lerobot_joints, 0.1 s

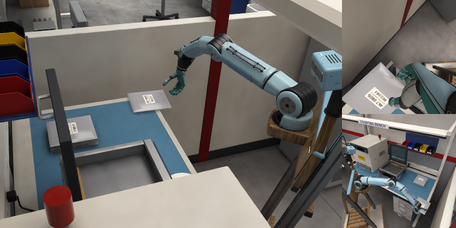R joints 23 77 -25 52 48 57 73, 889 -413 923, 53 59 -61, -38 -48 -79, 60, tips 15 8 125, 21 82 125, 4 83 125, -12 83 122, -27 84 110. Torso joints 805. Camera 185 1244 2016, 31 -75 -58, -91 -41 5
{"j1.pos": 23.1, "j2.pos": 77.3, "j3.pos": -25.2, "j4.pos": 52.0, "j5.pos": 48.2, "j6.pos": 57.3, "j7.pos": 73.1, "grip.pos": 62, "thumb_x.pos": 15.0, "thumb_y.pos": 7.9, "thumb_z.pos": 124.7, "index_x.pos": 20.9, "index_y.pos": 82.0, "index_z.pos": 125.3, "middle_x.pos": 4.2, "middle_y.pos": 82.8, "middle_z.pos": 125.4, "ring_x.pos": -12.4, "ring_y.pos": 82.7, "ring_z.pos": 121.6, "little_x.pos": -27.2, "little_y.pos": 84.1, "little_z.pos": 109.5, "t1.pos": 804.6}

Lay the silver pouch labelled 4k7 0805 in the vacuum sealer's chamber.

{"j1.pos": 34.9, "j2.pos": 81.0, "j3.pos": -12.3, "j4.pos": 54.1, "j5.pos": 59.8, "j6.pos": 55.3, "j7.pos": 59.0, "grip.pos": 56, "thumb_x.pos": 14.9, "thumb_y.pos": 11.9, "thumb_z.pos": 124.7, "index_x.pos": 20.9, "index_y.pos": 78.5, "index_z.pos": 125.3, "middle_x.pos": 4.2, "middle_y.pos": 78.3, "middle_z.pos": 125.4, "ring_x.pos": -12.4, "ring_y.pos": 79.2, "ring_z.pos": 121.6, "little_x.pos": -27.1, "little_y.pos": 80.6, "little_z.pos": 109.5, "t1.pos": 804.8}
